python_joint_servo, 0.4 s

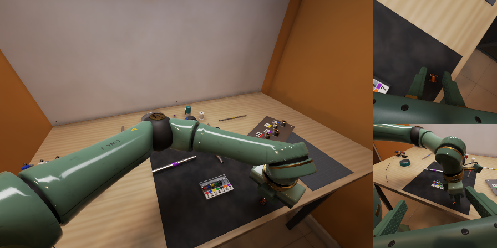R joints 16 42 22 142 -101 94 -66, 372 -188 216, 27 90 -35, 96 -21 19, 110. L joints 92 4 -89 89 -145 101 31, 511 -72 37, 24 -10 -97, -40 -92 0, 30. Torso joints 225. Base. Camera 194 40 472, 72 37 -59, 46 -89 0
right.servo_j([0.272, 0.724, 0.386, 2.475, -1.769, 1.648, -1.146])
right.gripper.move(0.110)
left.servo_j([1.612, 0.068, -1.546, 1.561, -2.536, 1.759, 0.546])
left.gripper.move(0.030)
torso.move(0.225)
base.move(0.000, 0.000, 0.000)

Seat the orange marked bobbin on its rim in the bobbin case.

right.servo_j([0.275, 0.725, 0.387, 2.476, -1.767, 1.649, -1.143])
left.servo_j([1.588, 0.059, -1.569, 1.538, -2.542, 1.721, 0.560])
